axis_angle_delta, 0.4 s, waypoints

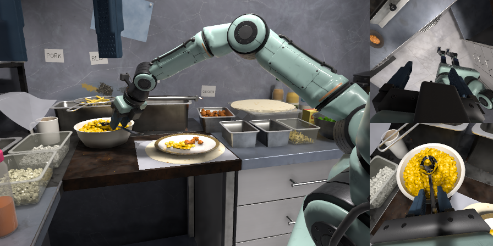R 660 -158 989, 68 -12 -73, -17 -98 0, 31. L 242 300 1222, 0 0 -100, 0 -100 0, 94. Camera 8 468 1214, 51 -82 -25, -85 -53 -2

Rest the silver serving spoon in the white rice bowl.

right position: -0.6 0.1 2.1; rotation: 0.22 0.97 0.07 0.4
left position: 0.0 0.0 0.0; rotation: 0.05 0.93 0.38 0.2
